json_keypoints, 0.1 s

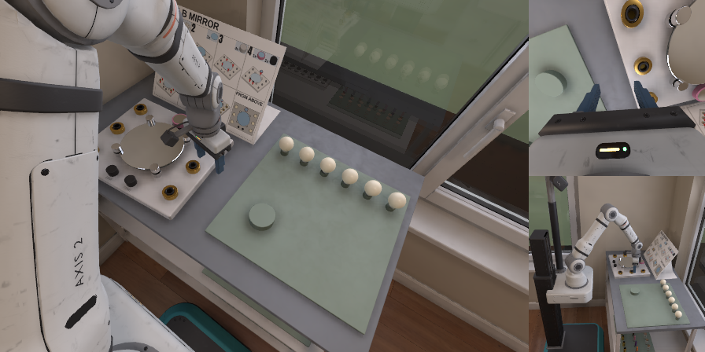R 503 211 106, 0 0 -100, 14 99 0, 62. Base. Camera 205 -106 671, 50 26 -82, 56 -82 8
{"arm": {"points": [503.4, 211.0, 225.9, 497.7, 170.8, 105.9, 509.2, 251.5, 106.0]}, "base": [0.0, 0.0, 0.000]}

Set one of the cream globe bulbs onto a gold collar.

{"arm": {"points": [543.0, 191.8, 225.6, 544.2, 151.1, 105.5, 543.0, 233.1, 105.7]}}
